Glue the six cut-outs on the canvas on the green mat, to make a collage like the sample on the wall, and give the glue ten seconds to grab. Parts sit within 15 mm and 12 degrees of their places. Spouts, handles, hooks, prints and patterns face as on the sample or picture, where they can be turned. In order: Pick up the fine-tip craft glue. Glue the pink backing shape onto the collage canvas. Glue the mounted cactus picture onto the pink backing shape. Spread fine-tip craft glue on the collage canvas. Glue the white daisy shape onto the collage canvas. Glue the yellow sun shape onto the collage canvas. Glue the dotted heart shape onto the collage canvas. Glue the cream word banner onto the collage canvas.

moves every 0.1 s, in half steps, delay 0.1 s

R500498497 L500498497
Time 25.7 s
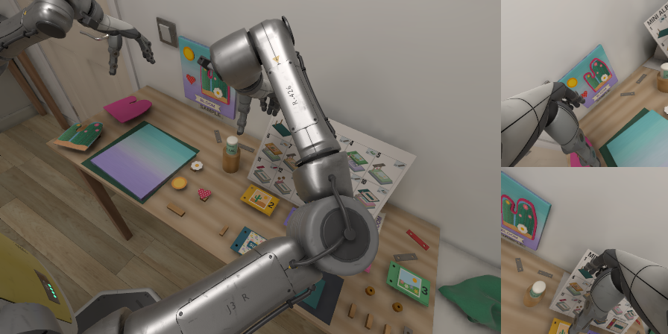C550 R512606380500600500564500577104t509490633i525612635m507613635r489613631e535580286 L421603427500600500436500423104t509510633i525388635m506387635r489387631e328598404

R501498494 L502498496
R501498492 L503498495 B501499502
R503498487500502500500 L505496493500502500500 B502499504
R504498486 L506496492 B503498506
R506500482500504500500 L509498492500504500500 B504497508
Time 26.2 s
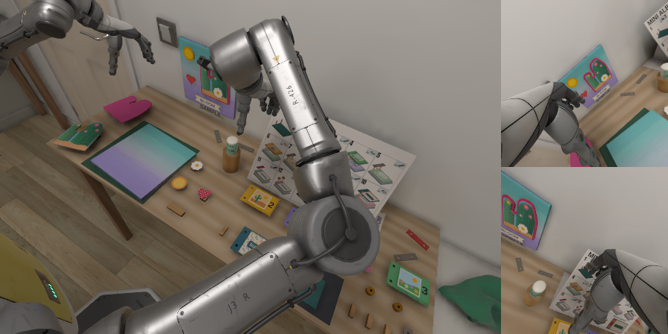C550 R512606379500600500564500577104t509490633i525612635m507613635r489613631e535580286 L421603427500600500436500423104t509510633i525388635m506387635r489387631e328598404

R505498478500504500500 L512500490 B505496510
R507498474500504500500 L515498487500504500500 B505496511
R507498471500506500500 L517498486500506500500 B506496513
R507498468500506500500 L517496486500508500500 B507495515
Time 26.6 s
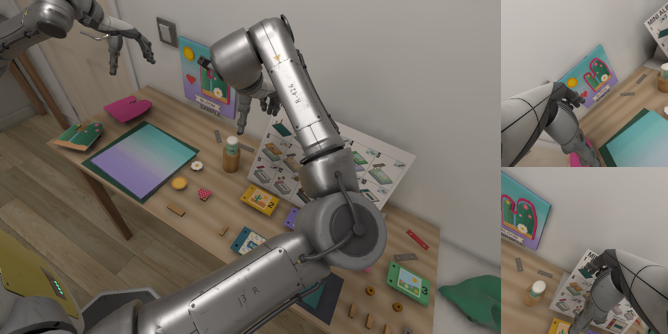C550 R512606379500600500564500577104t509490633i525612635m507613635r489613631e539580288 L421603426500600500436500423104t509510633i525388635m507387635r489387631e329598403

R507498465500506500500 L518498487502508499500 B508494516
R509500461500508500500 L521498485500506500500 B508494517
R512498459500508500500 L524498482500506500500 B509494519
R511498457500508500500 L524498482500508500500 B510493520
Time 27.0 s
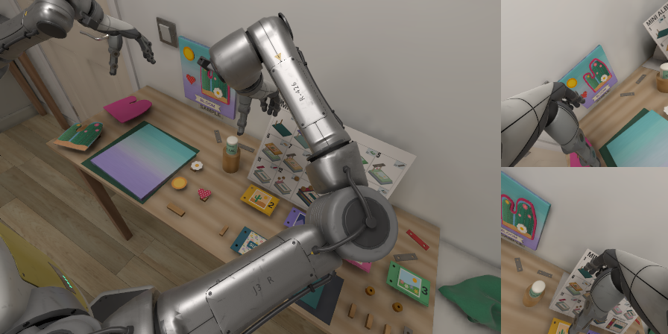C550 R512606379500600500564500577104t509490633i525612635m507613635r489613631e543580290 L421603427500600500436500423104t509510633i525388635m506387635r489387631e329599403

R510498455498508501500 L524498482500510500500 B510493521
R511498454498508501500 L527498480500510500500 B511493522
R512498451500510500500 L527498480500508500500 B511492523
R512498451500510500500 L527498480500508500500 B511492524
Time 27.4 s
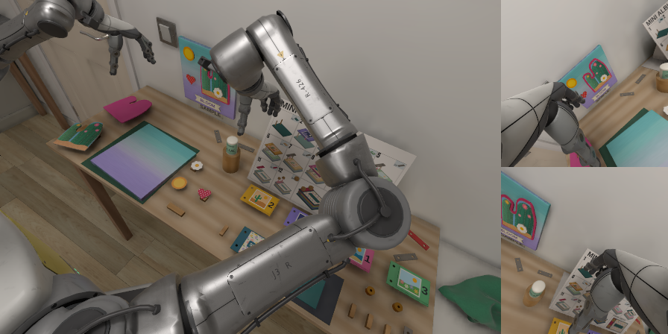C550 R512606379500600500564500577104t509490633i525612635m507613635r489613631e550579295 L421603426500600500436500423104t509510633i525388635m507387635r489387631e329599402

R512500449498510501500 L530498480500510500500 B511492524
R510498447498510501500 L527496480502510499500 B512492525
R512498451500510500500 L527498480502510499500 B512491525
R512498451499510498500 L529498478500510500500 B512491525
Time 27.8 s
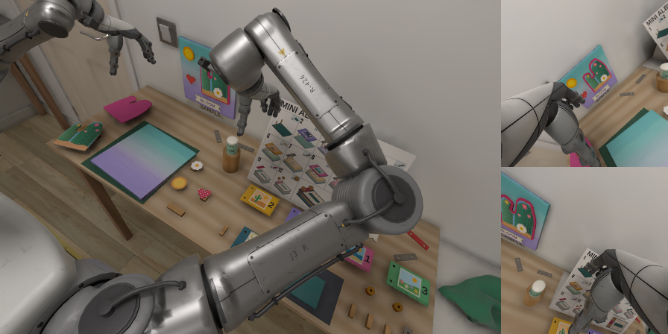C550 R512606379500600501564500577104t509490633i525612635m507613635r489613631e558578302 L421602427500600501436500423104t509510633i525388635m506387635r489387631e330600400

R512498449499510498500 L530498480500510500500 B512492524
R512498449498510501500e512504474 L530498480500510500500 B512492524
R510498453498508501500 L526498481500510500500 B512492524
R510498453500508500500 L526498481500510500500 B511492524
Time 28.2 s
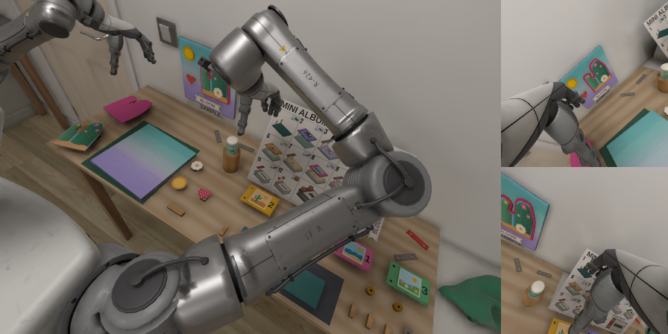C550 R512606379500600500564500576104t509490633i525612635m507613635r489613631e562578308 L422603427500600500436500423104t509510633i525388635m507387635r489387631e331600400

R510498453499508498500 L526498481500510500500 B511492522
R510498455499508498500 L523498481500508500500 B510493521
R509498458498508501500 L524498482500508500500 B510493521
R509498461498508501500 L521498485499508498500 B509493520
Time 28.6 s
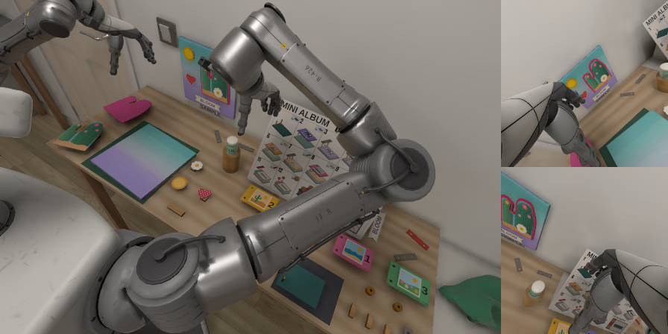C550 R512606379500600500564499577104t509490633i525612635m507613635r489613631e568577316 L422603426499600500436500423104t509510633i525388635m506387635r489387631e331600399

R508498462500508500500 L520498486499508498500 B509494518
R507500465500508500500 L520498486500506500500 B508495516
R506498469499506498500 L517498486502506499500 B507495515
R505498472499506498500 L514498488 B506495514
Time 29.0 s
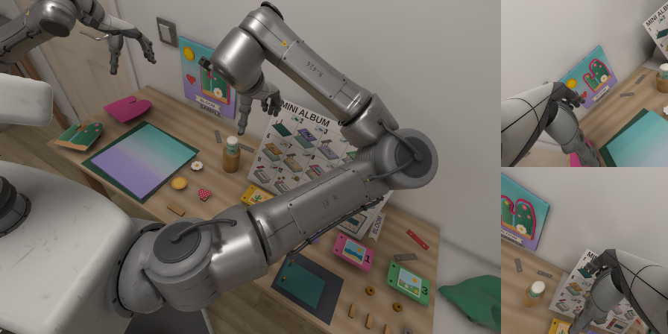C550 R512606379500600501564500577104t509490633i525612635m507613635r489613631e571576322 L422603427499600500436500423104t509510633i525388635m506387635r489387631e331600398

R504498473 L512498490500504500500 B506496512
R505498478498504501500 L511498491500504500500 B505496510
R503498482 L509498492500504500500 B504497509
R501498486500502500500 L506498492 B503498507
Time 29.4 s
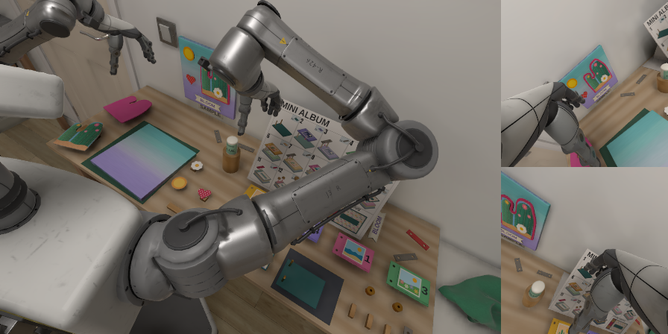C550 R512606379500600500564500577104t509490633i525612635m507613635r489613631e572576325 L421602427500600500436500423104t509510633i525388635m507387635r489387631e331600398

R499498490 L503498495500502500500 B502499504
R499498493500502500500 B501499502
L500498497
hold
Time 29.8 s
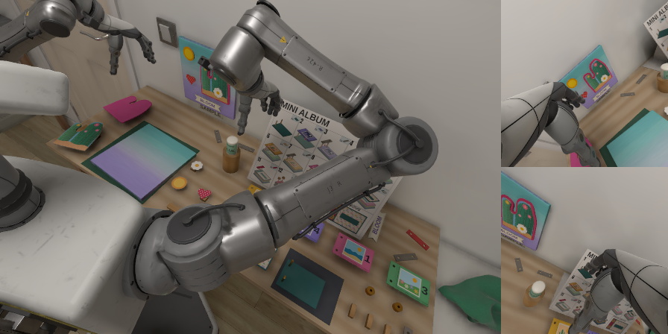C550 R512606379500600500564500577104t509490633i525612635m507613635r489613631e573575327 L421602427500600500436500423104t509510633i525388635m506387635r489387631e331600398

hold
L497500497
hold
hold
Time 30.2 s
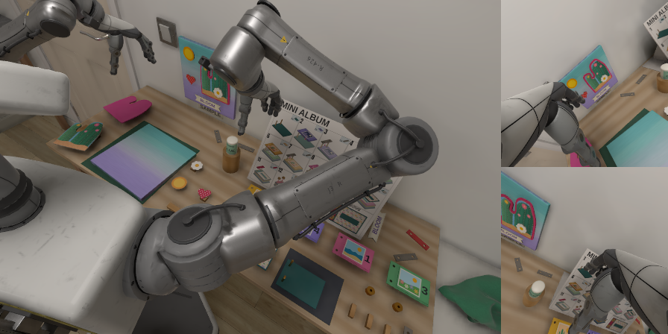C550 R512606379500600500564500577104t509490633i525612635m507613635r489613631e573575327 L422603427500600500436500423104t509510633i525388635m507387635r489387631e331600398

hold
Lt500501500i500499500
Lt499506498i500492497m500496498r500499499
Lt498516493i500481489m500486492r500491495
Lt497523486i500475481m500478485r500485490
Lt498522484i500481483m500480484r500478484
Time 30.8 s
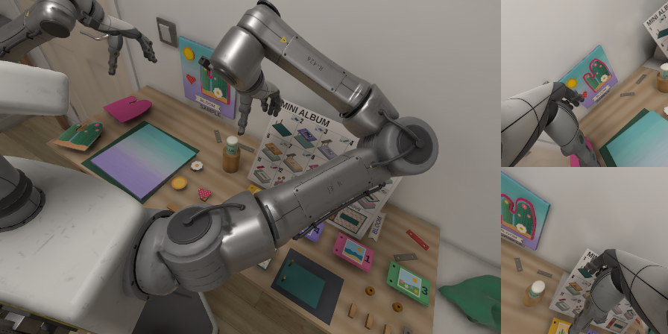C550 R512606379500600500564500577104t509490633i525612635m507613635r489613631e573575327 L421603427500600500436500423104t508517631i525379631m507382632r489384630e331600398

Li500491490m500484485r500480483
Li500494494
Lr500493494
Lt500501499
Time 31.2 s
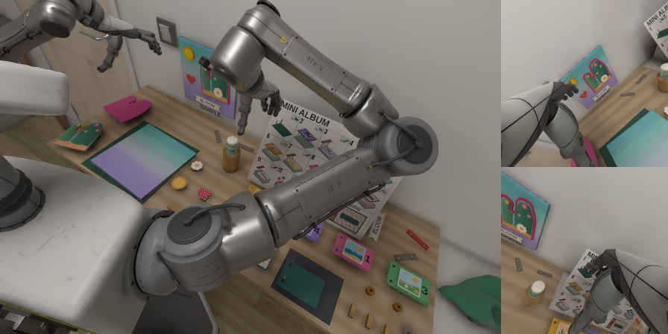C550 R512606379500600500564500577104t509490633i525612635m507613635r489613631e573575327 L421603427500600500436500423104t506538615i525359613m507358613r488359610e331600398

Rt500502501i500498501m500497500r500497500 L497502500500502500500t500497502i500504503m500503503r500503503
Rt501506501i500494501m500494500r500494500 L494508502500508500500t500495503i500506505m500505505r500506505
Rt501509500i500491500m500491500r500491500 L488516507500514500500i500505505r500506505
Rt502510500i500493499m500490500r500490500 L480526514502524499500t500499501i500499500m500499500r500503503
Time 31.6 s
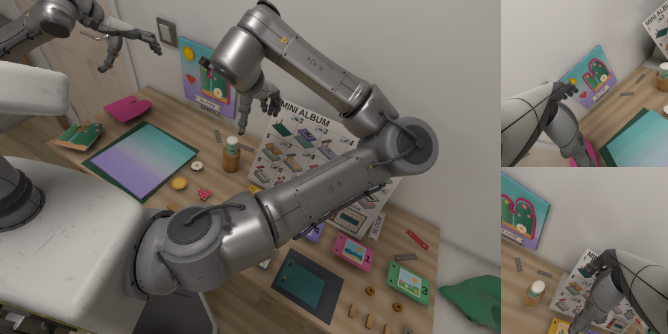C550 R512606379500600500564500577100t509493634i525608636m506610635r489610631e573575327 L421604427500600500434500425104t506536617i525362615m507361615r489360612e330601397

Rt502510500i500495498m500489500r500490500 L475534520502530499500t499493504i500503502m500502501
Rt502510500i500495499m500489500r500490500 L474540522502534499500t500501500i500502502m500502503
Rt502510500i500493500m500490500r500490500 L472542523502536499500t500501499i500502502m500503503
Rt501504500i500491500m500495500r500495500 L472542523499536498500
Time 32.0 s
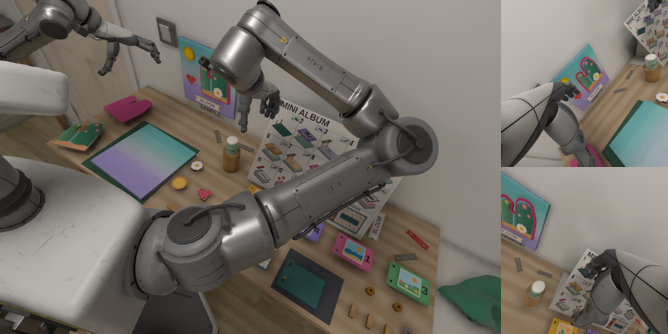C550 R512606379500600500564500577075t511506634i525599635m506596635r489597631e573575327 L417610431500600501420501440104t507531620i525365618m507363618r489363615e325607394

Rt501504500i500494500m500495500r500495500 L472540523499536498500
Rt501504500i500495500m500496500r500496500 L474542522500536500500
Rt500503500i500498500m500499500 L474542522502536499500
Rt501513499i500492500m500496499 L472542523502536499500
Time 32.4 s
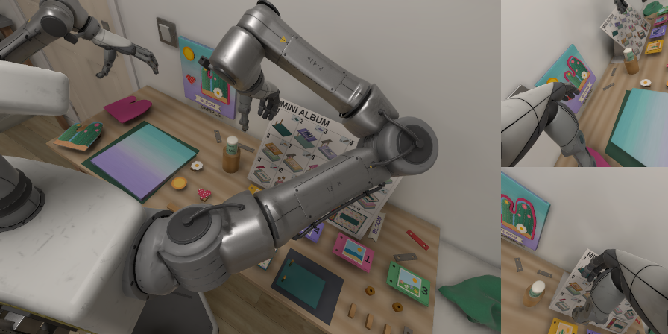C550 R512606379500600500564500577060t512513634i525590635m506588635r489589631e573575327 L411620437501600500407501464104t506534618i525365619m507364619r489363615e321613390

Rt500501500i500498500m500499500 L472542523502536499500
L474540522500536500500
L475540523500536500500
L475540523500536500500
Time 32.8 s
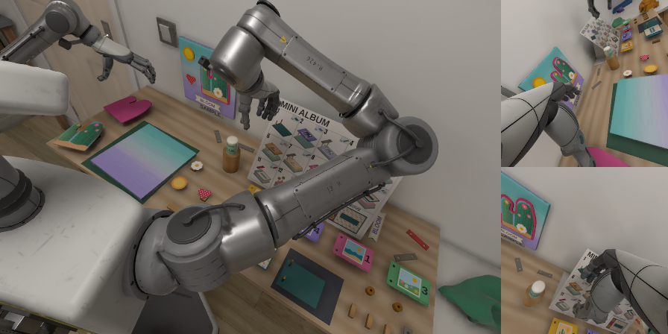C550 R512606379500600500564500577054t513516634i525586635m506586635r489587631e573575327 L404630442502600500400502494104t506534618i525365619m507364619r489363615e322618390

L472542523500536500500
L472542523501536502500
R497504500 L474542525501536502500
R492514506500502500500e495492507 L475540523500536500500
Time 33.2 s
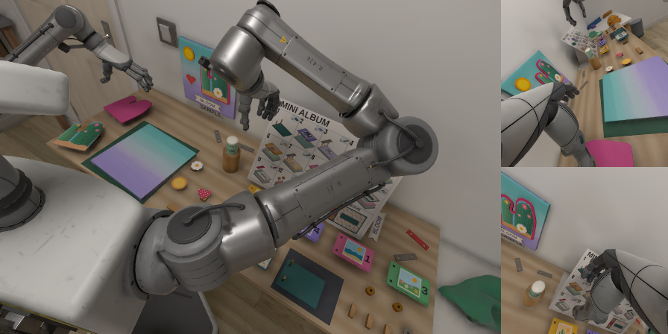C550 R512606379500600500564500577055t513515634i525587635m506586635r489587631e573575327 L399639447503600499402503517104t506533618i525365619m507364619r489363615e325620391

R484530518e490490516 L475538523500536500500
R476548530500504500500e483490530 L475538520502536499500
R468564540500506500500e473488543 L477538519500536500500
R463572544501508502500e467486548 L480534517501536502500e538482523
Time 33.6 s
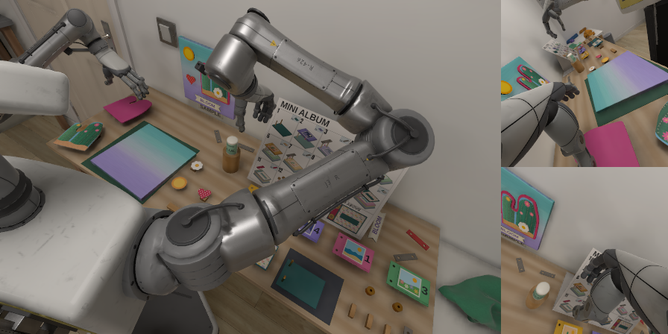C550 R509613383500600499565500576055t513515634i525587635m506586635r489587631e571573330 L394647452504600498410504543104t506533618i525365619m507364619r489363615e331621394

R463574544501506502500e464486551 L484534516501534502500e534472522
R468570540503506500500e464500554 L482536515500528500500e531476518
R474562532503506500500 L482538513500518500500e527482517
R483546520 L488536510501508502500e516484510
